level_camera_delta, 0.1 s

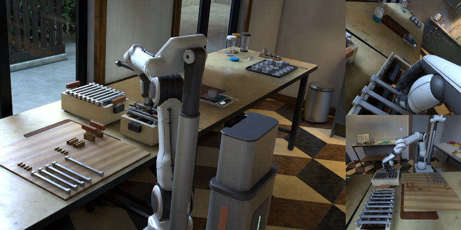R -39 725 1877, 2 100 2, 60 -3 80, 5, tips 21 52 176, 34 78 178, 10 79 178, -14 61 79, -31 59 72. Base. Camera 867, 3 38 93, 100 -8 0

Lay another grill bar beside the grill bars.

R500504499500500500495t502517494i498492497m499493497r499500500l501499501 B500500500
